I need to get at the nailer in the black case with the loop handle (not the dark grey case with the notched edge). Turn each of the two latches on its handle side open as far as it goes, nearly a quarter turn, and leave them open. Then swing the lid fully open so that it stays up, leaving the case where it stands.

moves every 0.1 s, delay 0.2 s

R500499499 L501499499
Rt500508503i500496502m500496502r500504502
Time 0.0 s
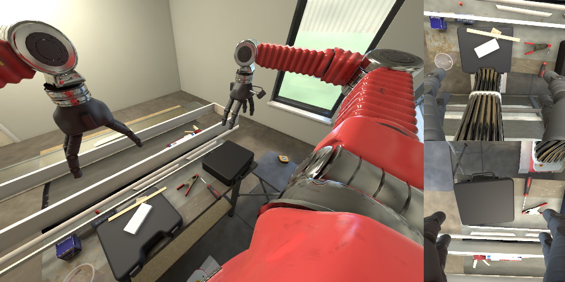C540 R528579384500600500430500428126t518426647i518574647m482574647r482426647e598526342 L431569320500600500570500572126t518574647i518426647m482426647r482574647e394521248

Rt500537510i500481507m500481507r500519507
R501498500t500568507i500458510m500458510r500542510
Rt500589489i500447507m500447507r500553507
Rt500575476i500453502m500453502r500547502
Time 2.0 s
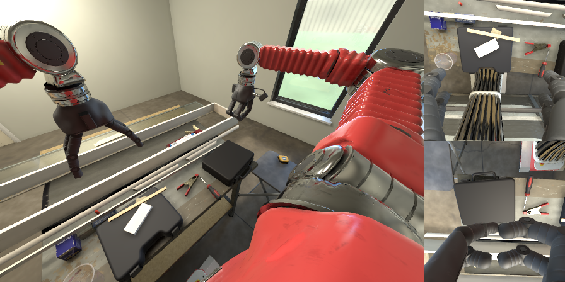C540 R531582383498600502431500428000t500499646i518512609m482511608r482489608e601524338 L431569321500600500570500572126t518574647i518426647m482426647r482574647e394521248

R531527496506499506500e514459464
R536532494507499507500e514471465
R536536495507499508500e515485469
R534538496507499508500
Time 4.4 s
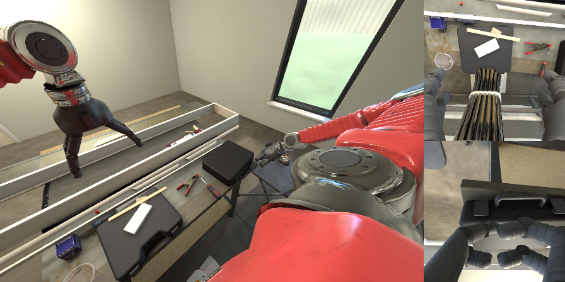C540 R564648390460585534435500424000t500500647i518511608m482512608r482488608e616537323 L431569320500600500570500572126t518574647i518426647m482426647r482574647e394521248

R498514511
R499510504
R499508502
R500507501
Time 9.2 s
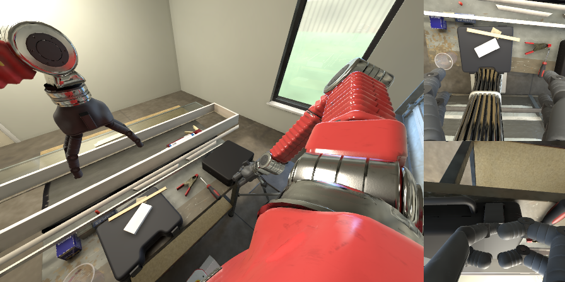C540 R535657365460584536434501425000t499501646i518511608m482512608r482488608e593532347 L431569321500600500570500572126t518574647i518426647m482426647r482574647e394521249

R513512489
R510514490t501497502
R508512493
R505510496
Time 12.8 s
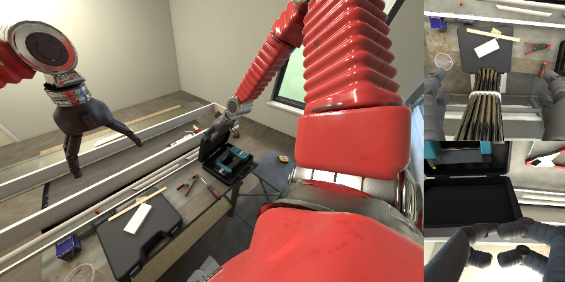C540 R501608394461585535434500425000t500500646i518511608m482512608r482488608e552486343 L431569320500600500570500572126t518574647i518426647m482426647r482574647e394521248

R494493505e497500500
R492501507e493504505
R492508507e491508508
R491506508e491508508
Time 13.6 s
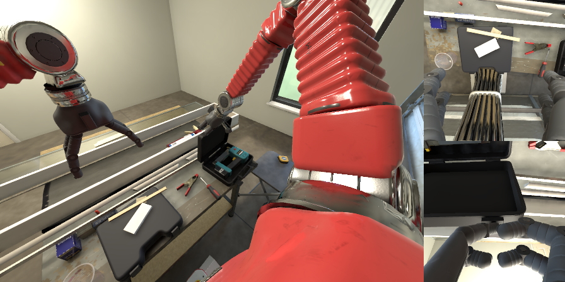C540 R491606403460584536434500425000t500501646i518511608m482512608r482488608e546489347 L431569321500600500570500572126t518574647i518426647m482426647r482574647e394521249

R472511524e487525517
R479511518e491523515
R487510513t501499501
R494507506
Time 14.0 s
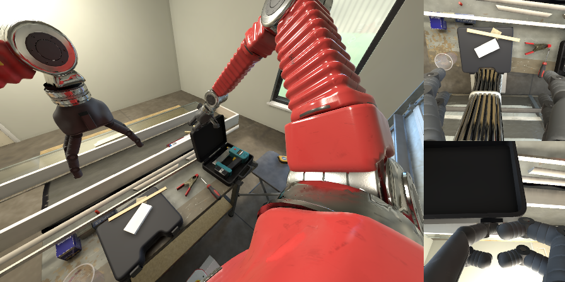C540 R479609413460585535434500425000t499501646i518511608m482512608r482488608e541498353 L431569320500600500570500572126t518574647i518426647m482426647r482574647e394521248

Rt502497502
hold
hold
R503490498t501498501
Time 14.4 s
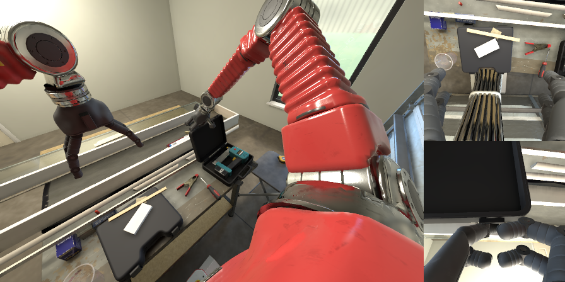C540 R477611415460585535434500425000t500500647i518511608m482512608r482488608e540501354 L431569320500600500570500572126t518574647i518426647m482426647r482574647e394521248

R505478496e517490494
R513466489t500500499e530483488
R523462481t499501499e541479483
R531466473t499502499e547480479
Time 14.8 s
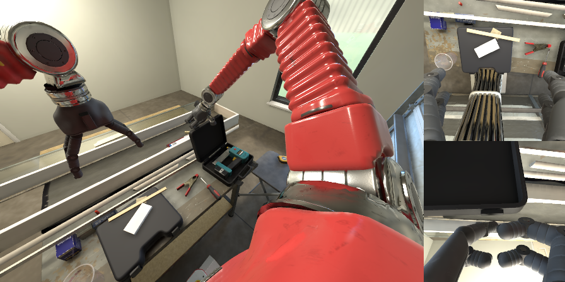C540 R479603412460585535434500425000t501498648i518511608m482512608r482488608e547496351 L431569320500600500570500572126t518574647i518426647m482426647r482574647e394521248

R534474470e549485478
R530483473e539490480
R524489479e530493483
R514495487e517498491
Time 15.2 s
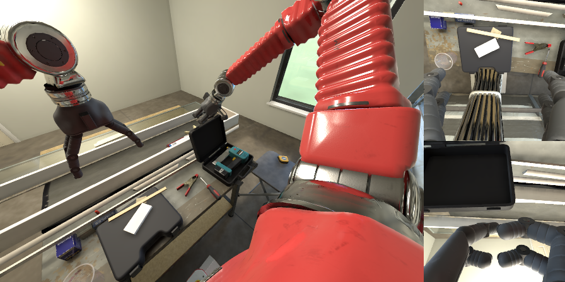C540 R492591401460584535434500425000t500500647i518511608m482512608r482488608e566489342 L431569320500600500570500572126t518574647i518426647m482426647r482574647e394521248

hold
hold
hold
hold
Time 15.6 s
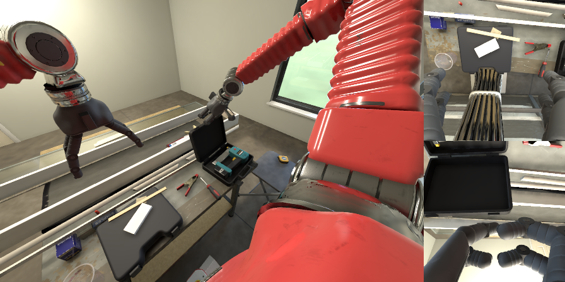C540 R496590398460585535434500425000t500500647i518511608m482512608r482488608e570488339 L431569320500600500570500572126t518574647i518426647m482426647r482574647e394521248

hold
R501497499
R502497499
hold
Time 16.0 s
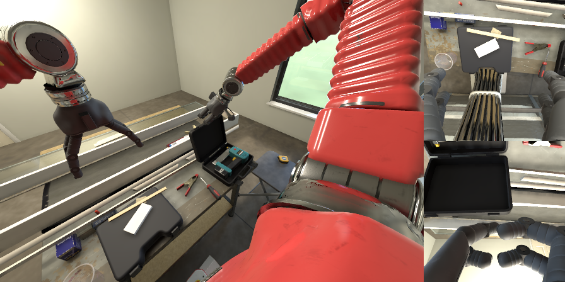C540 R496590398460585535434500425000t500500647i518511608m482512608r482488608e570488339 L431569320500600500570500572126t518574647i518426647m482426647r482574647e394521248

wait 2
Rt500499500i500500501m500500501r500500501
Rt503489504i500503511m500503511r500497511
Rt508467508i500520531m500520531r500480531
Rt512446504i500546537m500546537r500454537
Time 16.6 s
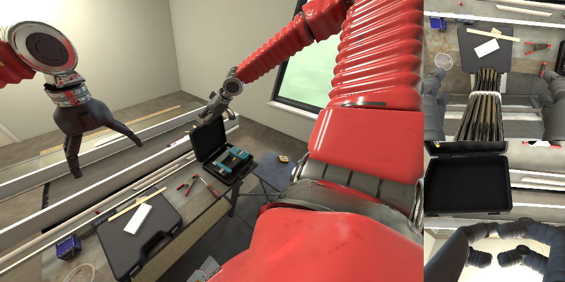C540 R496590398460585535434500425000t500499647i518512609m482512609r482488609e571488339 L431569320500600500570500572126t518574647i518426647m482426647r482574647e394521248

Rt512443496i500555524m500555524r500445524
Ri500538508m500538508r500462508
Rt506479494i500520499m500520499r500480499
Rt504492497
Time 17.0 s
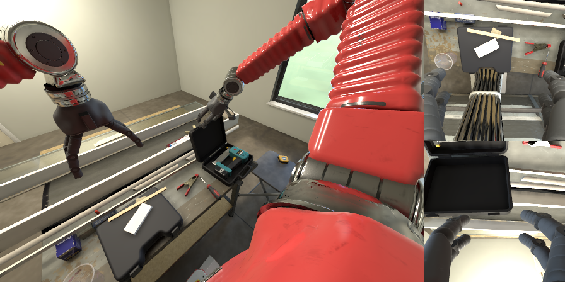C540 R496590398460585535434500425106t513439651i518562648m482562648r482438648e571488339 L431569320500600500570500572126t518574647i518426647m482426647r482574647e394521248

Rt503496498
hold
hold
hold
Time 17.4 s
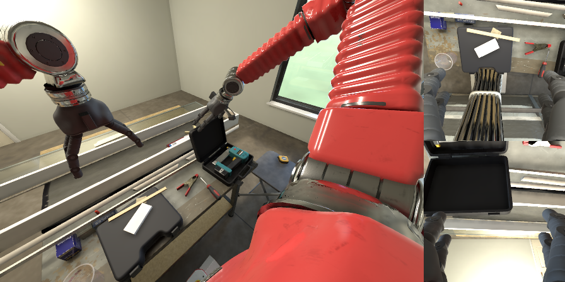C540 R496590398460585535434500425126t518426647i518574647m482574647r482426647e571488339 L431569320500600500570500572126t518574647i518426647m482426647r482574647e394521248

hold
hold
hold
hold
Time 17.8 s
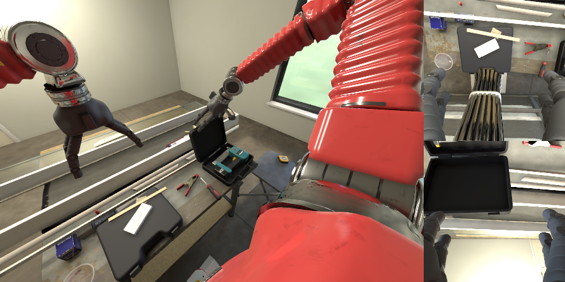C540 R496590398460585535434500425126t519426646i518574647m482574647r482426647e571488339 L431569320500600500570500572126t518574647i518426647m482426647r482574647e394521248

hold
hold
hold
hold
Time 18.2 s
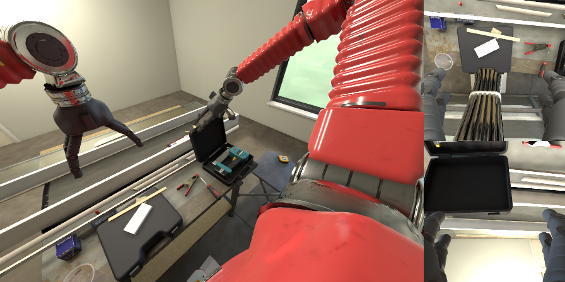C540 R496590398460585535434500425126t519426646i518574647m482574647r482426647e571488339 L431569320500600500570500572126t518574647i518426647m482426647r482574647e394521248

done
